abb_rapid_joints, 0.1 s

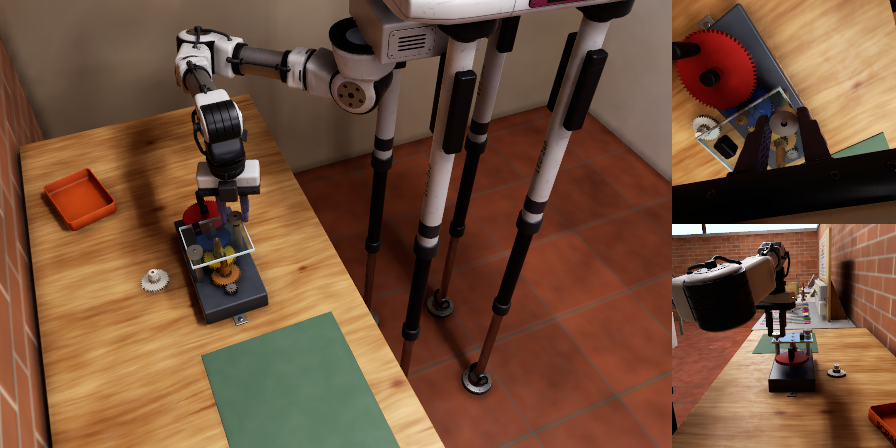R joints 39 88 -76 134 98 -101 -162, 541 155 984, 0 1 -100, -98 21 0, 29. Torso joints 657. Base. Camera 592 1016 1850, -20 -66 -73, -96 28 1
MoveAbsJ [39.2,87.9,-76.3,134.3,98.0,-100.8,-162.2], vmax, fine, tool0;
g_MoveTo 28.9;
Set_torso [657.1];
Set_base [0.0,0.0,0.0];

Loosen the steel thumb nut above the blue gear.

MoveAbsJ [39.1,88.1,-76.2,134.4,97.8,-100.9,-161.6], vmax, fine, tool0;
g_MoveTo 44.3;
Set_base [0.1,0.0,0.0];
